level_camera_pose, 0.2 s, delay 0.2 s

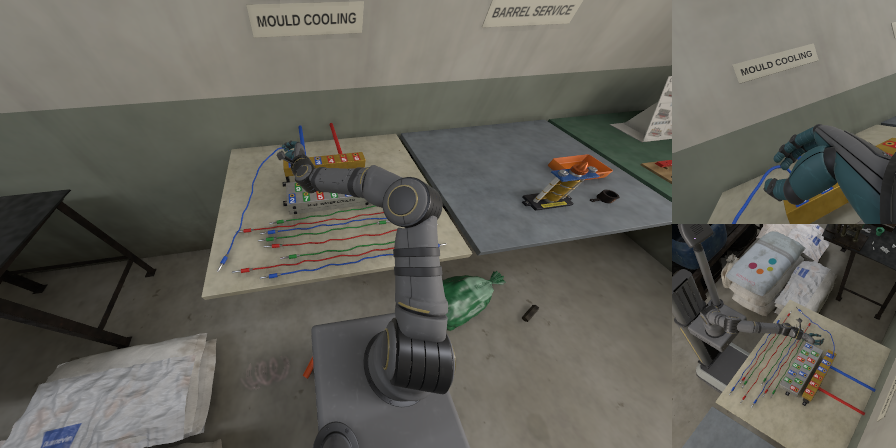R -182 446 673, -80 35 49, 45 -19 87, 21, tips 13 22 104, 20 56 106, 6 57 105. Base. Head -9 52. Camera 673, 0 78 62, 100 0 0
R454611418420535549545481587021t500500500i500500500m500500500 B500500500 E500500

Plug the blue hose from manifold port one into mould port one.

R448614406423555533518469593021t499499500
